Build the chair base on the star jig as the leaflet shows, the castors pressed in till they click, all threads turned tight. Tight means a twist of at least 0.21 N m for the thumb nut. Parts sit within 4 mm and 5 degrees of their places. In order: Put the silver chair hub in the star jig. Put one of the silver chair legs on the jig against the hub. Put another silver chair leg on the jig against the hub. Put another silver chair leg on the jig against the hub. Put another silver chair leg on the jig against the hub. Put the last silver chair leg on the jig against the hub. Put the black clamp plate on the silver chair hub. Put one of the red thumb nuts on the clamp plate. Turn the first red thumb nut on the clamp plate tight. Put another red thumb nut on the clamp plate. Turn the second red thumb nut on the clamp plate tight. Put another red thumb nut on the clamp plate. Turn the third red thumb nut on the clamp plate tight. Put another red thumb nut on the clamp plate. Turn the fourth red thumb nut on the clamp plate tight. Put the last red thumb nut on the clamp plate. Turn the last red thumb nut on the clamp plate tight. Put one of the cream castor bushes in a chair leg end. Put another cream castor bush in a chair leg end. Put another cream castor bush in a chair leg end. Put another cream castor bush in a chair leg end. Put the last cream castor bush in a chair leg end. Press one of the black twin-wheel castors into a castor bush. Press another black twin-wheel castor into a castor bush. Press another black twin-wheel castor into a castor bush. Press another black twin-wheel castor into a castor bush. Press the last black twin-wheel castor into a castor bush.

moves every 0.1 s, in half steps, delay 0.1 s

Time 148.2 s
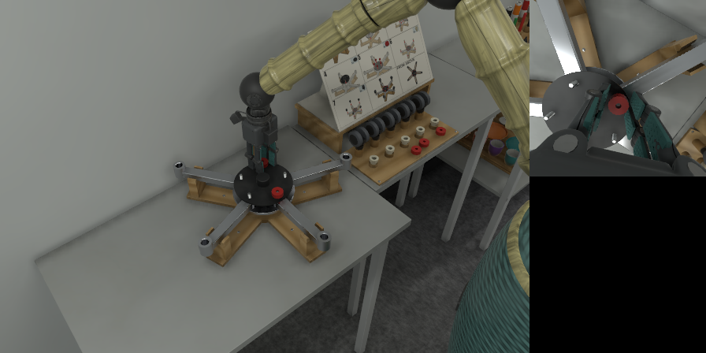C545 R489731493501600499564500577037e583600476

R500500500500390500500
R498500498500390502500e533544564
R500500498500388502500
R502500502500390500500
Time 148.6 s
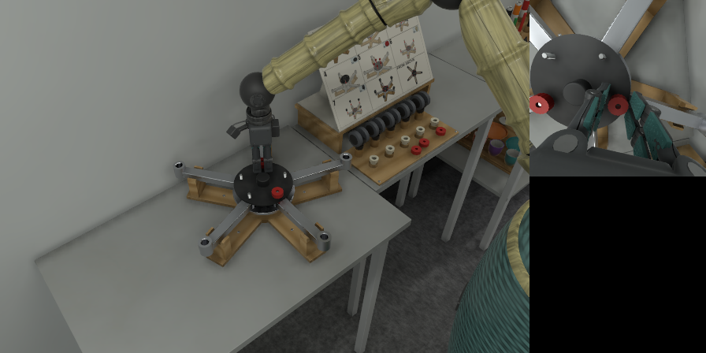C545 R489731493500600500474500597037e593611494

R500500500500388500500e522546551
R498500498500388500500
R500500500500390500500
R500500500500392500500e517544540
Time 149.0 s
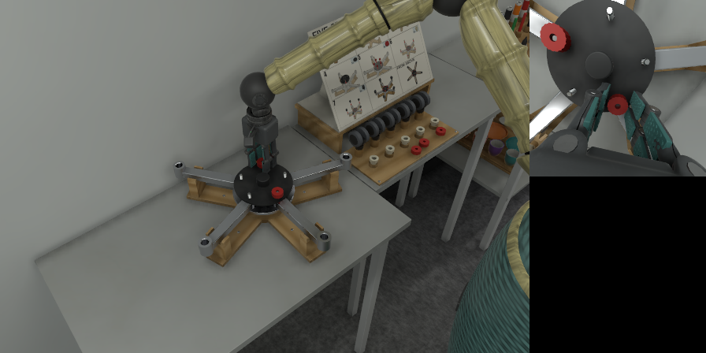C545 R489731493501600500410501544037e597620503

R500500498500392500500
R500502498498392500500
R500500498498394502500e513540530
R500500500500412502500
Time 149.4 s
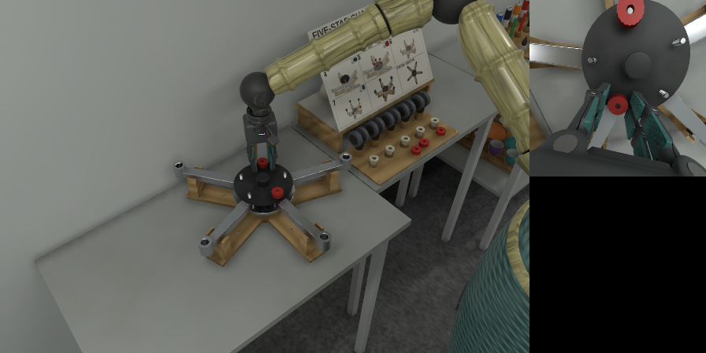C545 R489731493501600499403501474037e599627509

R500500500500440500480
R500500498500466500500e503514508
hold
R500500500500498500500
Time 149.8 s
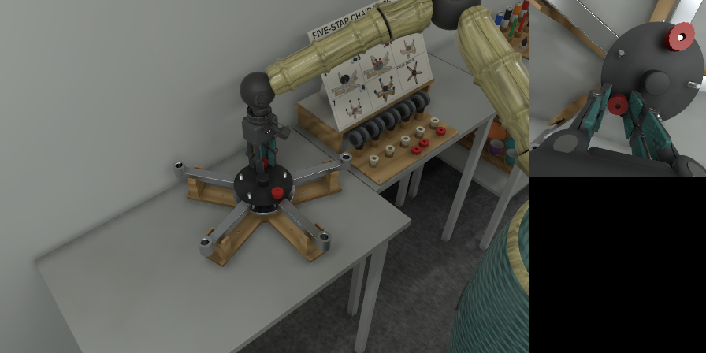C545 R489731493501600499427500431027e601632512

hold
R500500500500520500500
R500500500500552500500
R500500498500580500500e494474483
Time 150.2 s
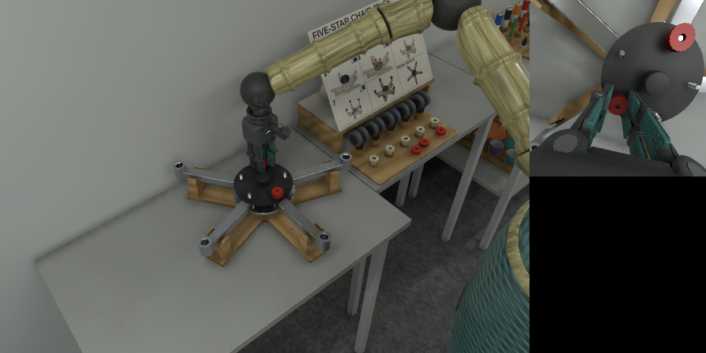C545 R489731493501600499424500435026e600632512

R500500498500598500500
R500500498500608498500e487464472
R500500498500610498500
R500500498500608498500
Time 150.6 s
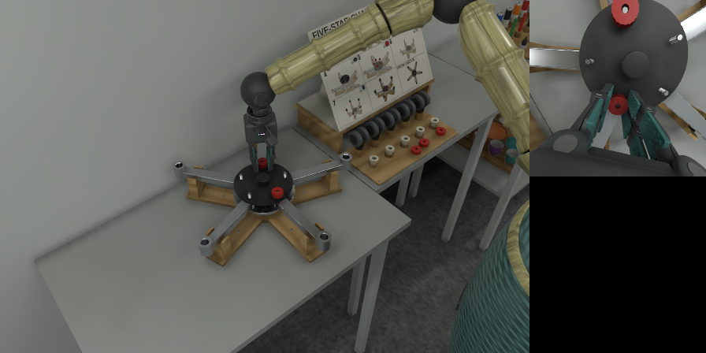C545 R489731493500600499400500500026e599625507

R500500498500610498500e482460462
R500500498500610498500
R500500498500610498500
R500500498498610498500
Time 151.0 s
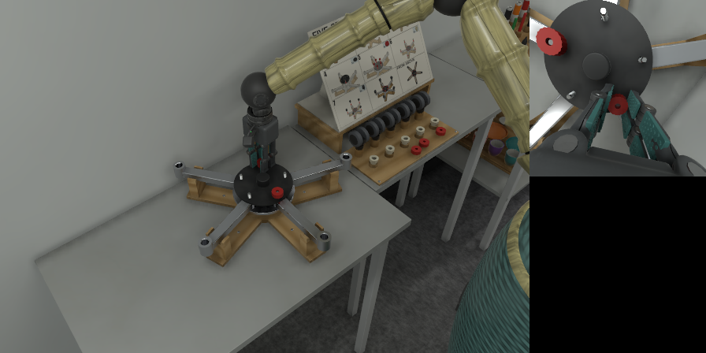C545 R489731493500600499432500574026e595616499

R500500498498610498500e474462451
R500500498498610498500
R500500498498608498500
R500500498498608498500e467468440
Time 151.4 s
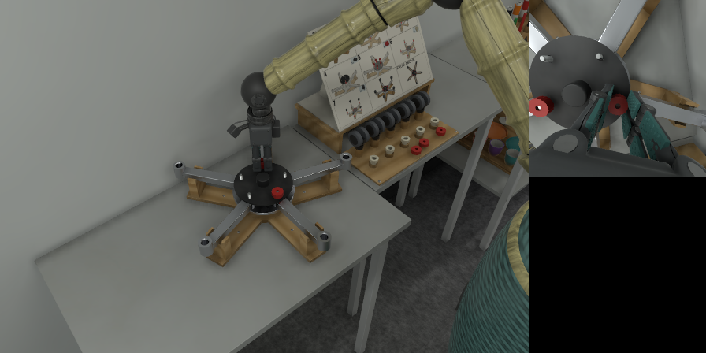C545 R489731493500600499510501599026e589606487

R500500498498608498500
R500500498498610498500e464472433
R500500498500608498500
R500502498500610498500e460480429
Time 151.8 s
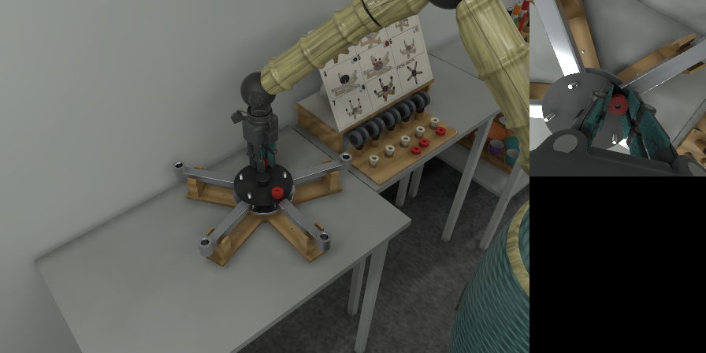C545 R489731493500600499580501560026e582599473

R500502498500608498500
R500502498500608498500
R500502498500610496500e455492422
R500502496500608496500
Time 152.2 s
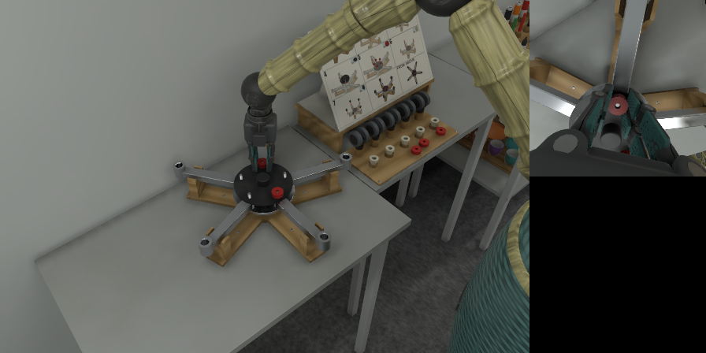C545 R489731493499600499598500481026e574595457

R500502496500608496500
R500502496498600498500
R500502496498586498500
R500502498500558498500e474510463
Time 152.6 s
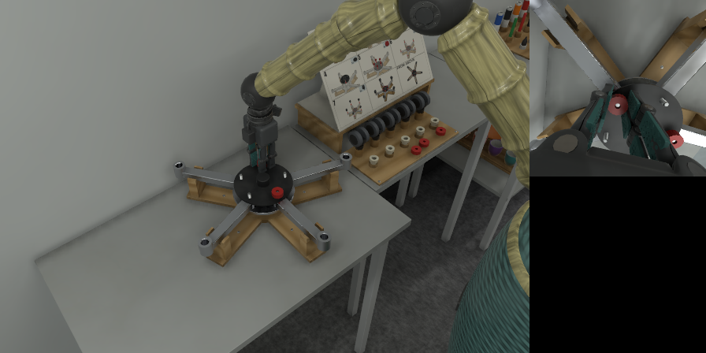C545 R489731493499600499554500416026e565595441

R500502498500526498500
hold
R500502498498498498500
hold
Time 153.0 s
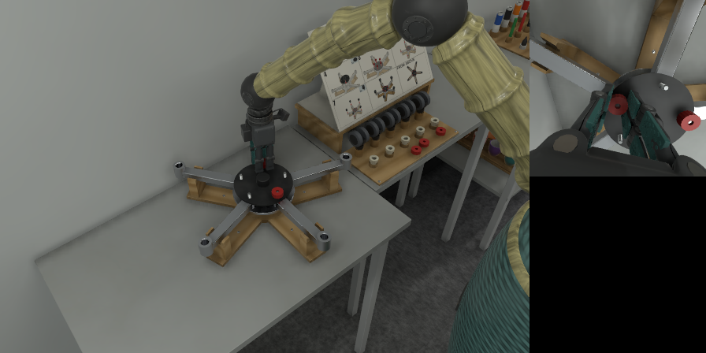C545 R489731493500600500529500404026e562596436

R500502496498498498511
hold
hold
hold
R500500500500498500500
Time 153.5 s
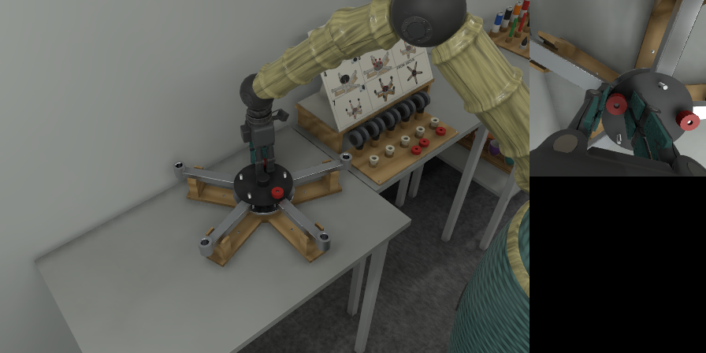C545 R489731493501600499529499404037e562596436

R500500500500476500500
R500500500500440500500
R500498500500410500500
R500498500500396502500
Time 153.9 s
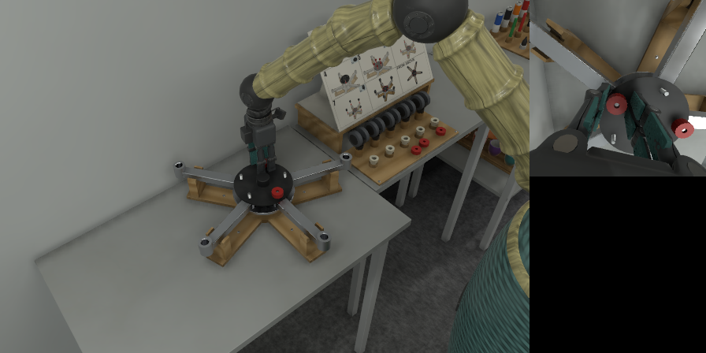C545 R489731493501600499549499413037e564596440

R500500500500390502500e545500582
R500500500500390500500
R500500500500390500500
R500500500500390502500e543514580
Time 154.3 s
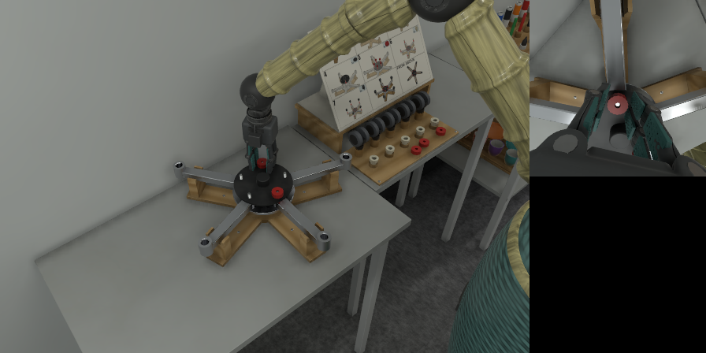C545 R489731493501600500597499477037e573595456

R500498500500388502500
R500498500500390500500
R500500500500390500500e539530577
R500500498500388500500
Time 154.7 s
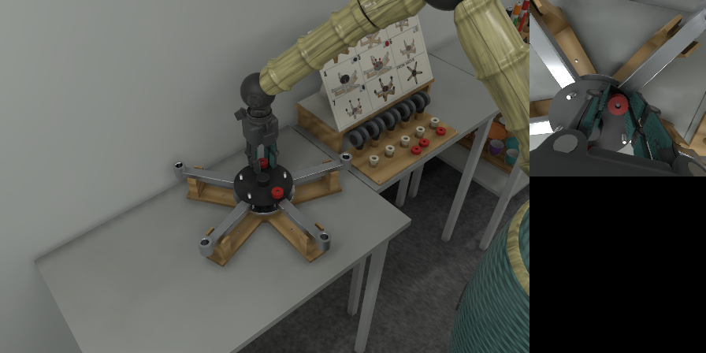C545 R489731493500600500582500558037e581599472

R500500500498388500500
R500500500498388500500
R500500500500390502500e533542564
R500500500500390502500
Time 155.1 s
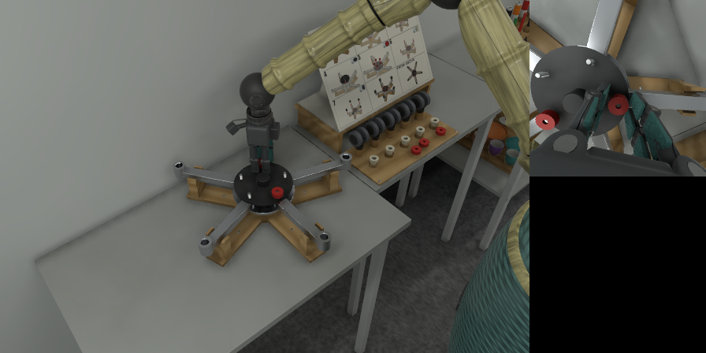C545 R489731493501600499510501600037e589607487

R500500500500390500500e526546555
R500500498500388500500
R500500498500388502500
R500500500500390502500e519544543
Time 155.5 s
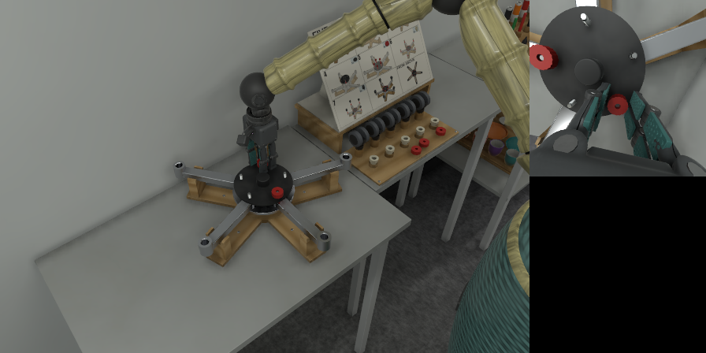C545 R489731493501600499432501573037e595617499

R500500500500390500500
R498500500500392500500e514542534
R498500498500394500500
R500500498500396500500e513540528
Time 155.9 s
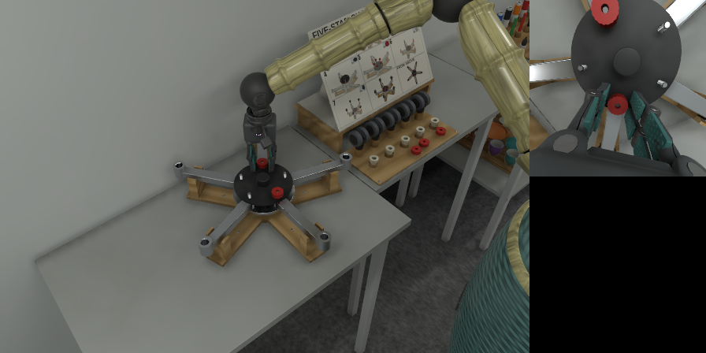C545 R489731493501600499401501488037e599628509

R500500498500408502500
R500500500500434502500
R500498500500460500479
hold
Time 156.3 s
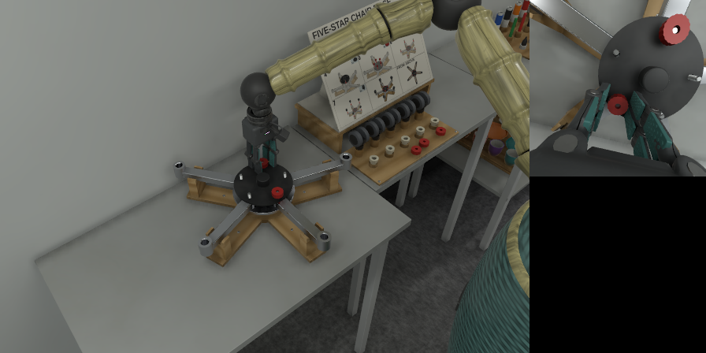C545 R489731493500600499423500436037e601632512

hold
R500500500500500500500
R500500500500514500500
R500500498500544500500e497490494
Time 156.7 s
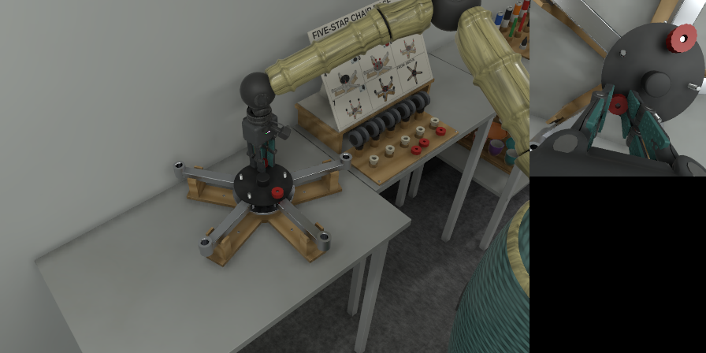C545 R489731493501600499428500431024e601633513

R500500498500574500500
R500500498500594500500
R500502498500604500500e489466475
R500502498500608498500
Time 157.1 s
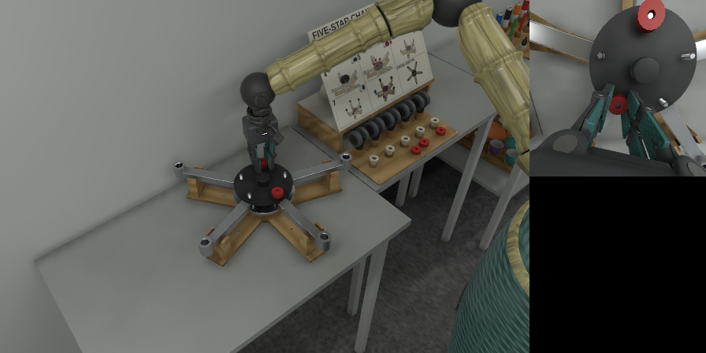C545 R489731493500600499403500474024e599628509

R500502498500608498500
R498502498500606498500e484462466
R498502498500606498500
R498502498498608498500
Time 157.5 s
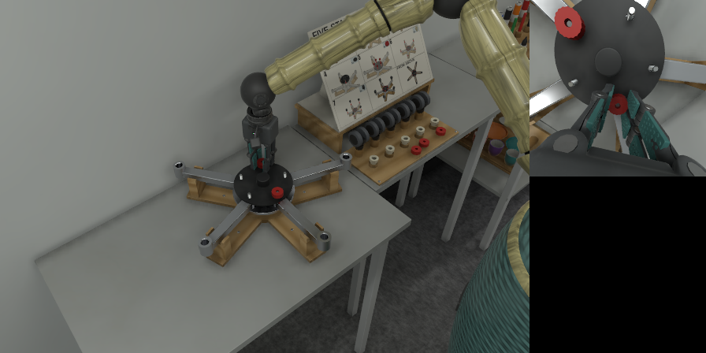C545 R489731493500600500421500561024e595617500

R498502498498610498500e477460455
R498502498500608498500
R498504498500608498500e472462448
R498504498500608498500
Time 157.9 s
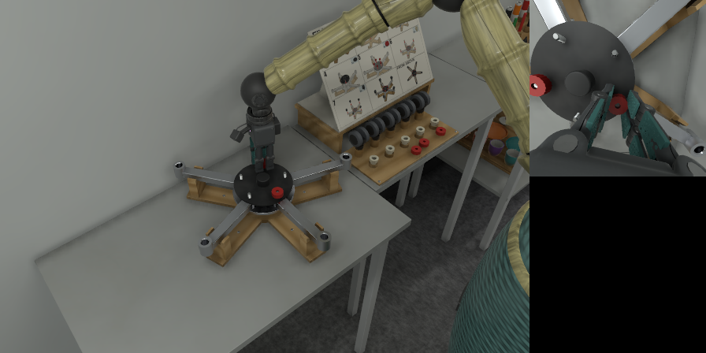C545 R489731493500600499481501598024e592610492

R498504498498606498500
R498504498498606498500
R498504498500608498500e465472437
R498504498500608498500
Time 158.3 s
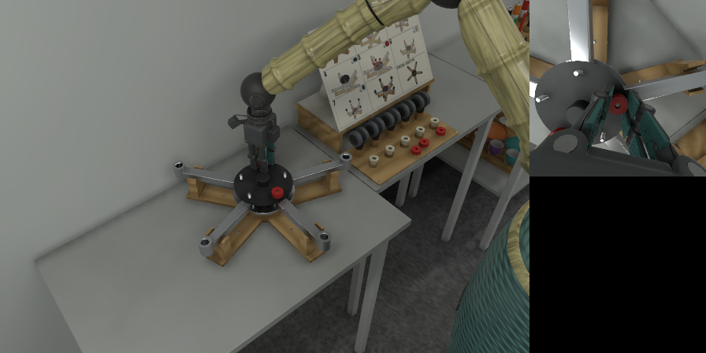C545 R489731493500600499559501581024e585602479

R498504498500608498500
R498506498500608498500
R498506498500608498500
R498506498500608498500e456492428
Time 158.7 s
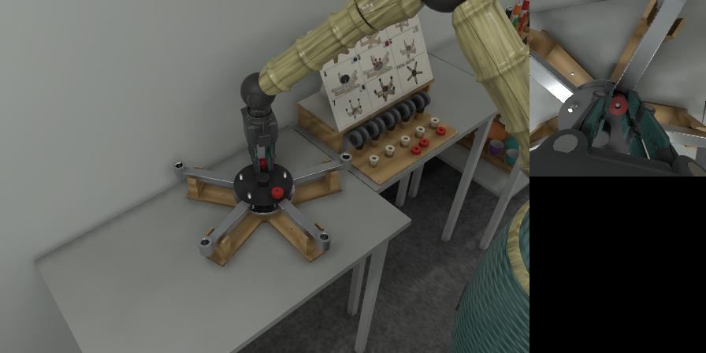C545 R489731493500600499599500512024e577597464

R498506498500600498500
R498506498498590498500
R496506498500568498500
R496506498500534498500
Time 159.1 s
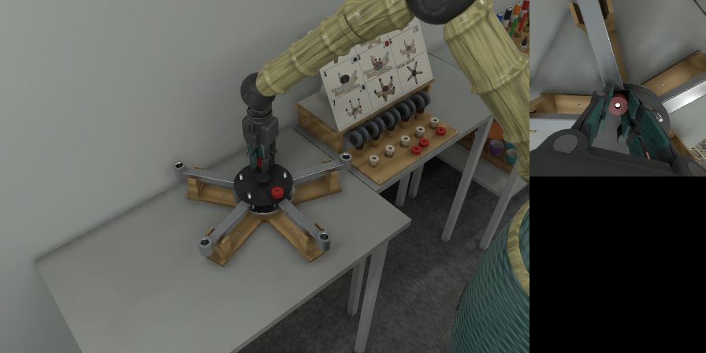C545 R489731493500600499582499442025e570595450

R496506498500512500500
hold
hold
R498506498500504500513
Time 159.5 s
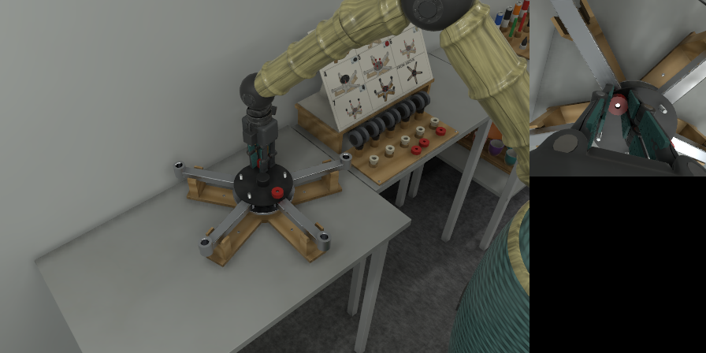C545 R489731493501600500573499432025e568595447

hold
hold
R498504498
hold
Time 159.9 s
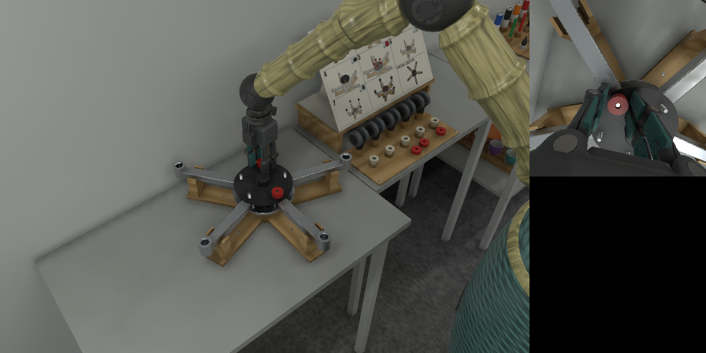C545 R489732493501600500572499430037e567595446

hold
R498482498
R504462498498494500497
R533464508500474500500
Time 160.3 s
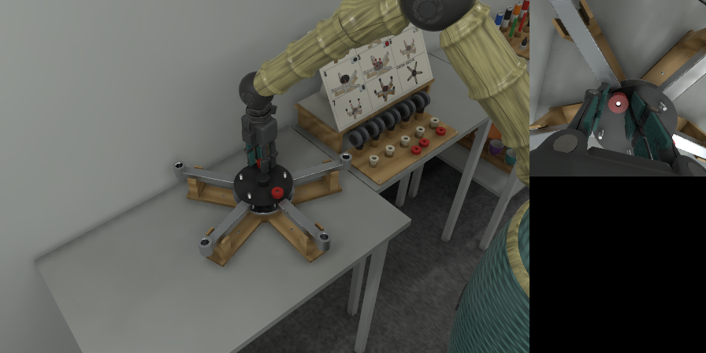C545 R489729493501600499572499430037e568595446

R566482518500452502500e569470546
R592496525500434502500e591470569
R603498530500424500500e602474576
R605498529500422498500
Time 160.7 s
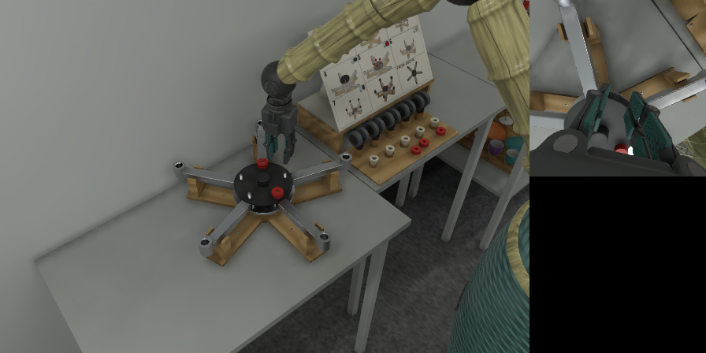C545 R504726497500600500593500464035e582588454

R606498527500420498500
R605500529500420500500
R607500531500420500500e622500573
R609500531500420498500e626506571
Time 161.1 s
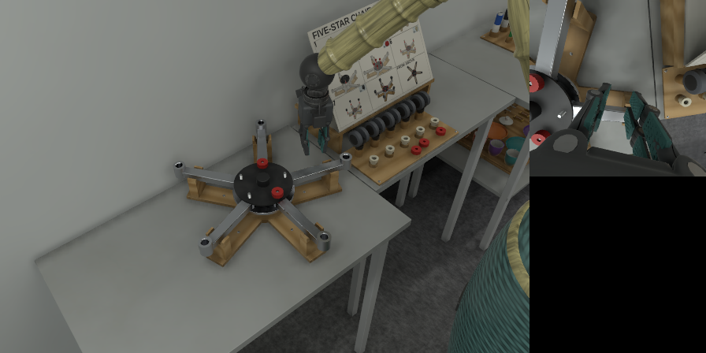C545 R528726503500600500597500524035e606584469

R607498529500420498500
R605498529500422498500
R607500529500422498500
R607500531500422498500e641536549
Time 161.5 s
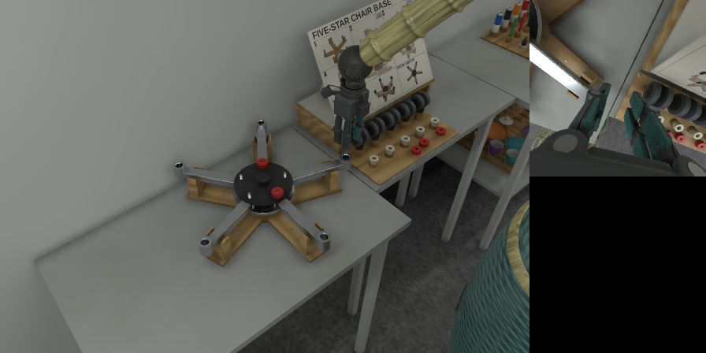C545 R551725510500600499566501575035e635587484

R607500531502420498500e648546546
R607498531502422498500
R601498528500426498500
R576500519500444498500e570508490
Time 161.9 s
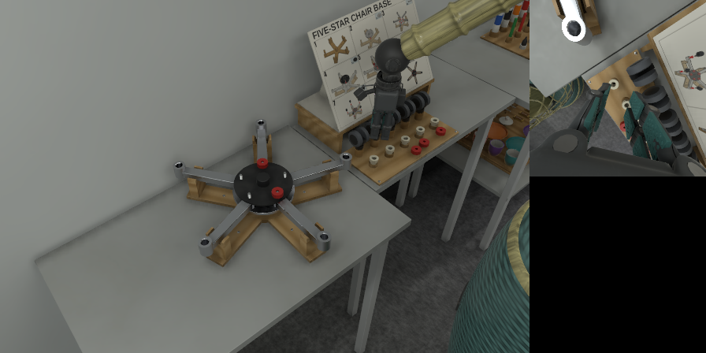C545 R575725516499600499512501599035e667596493

R547502512500466498500e480446449
R529500507502476496500e432416426
R526496503502478496500e434430432
R530494504502478498500e445446441
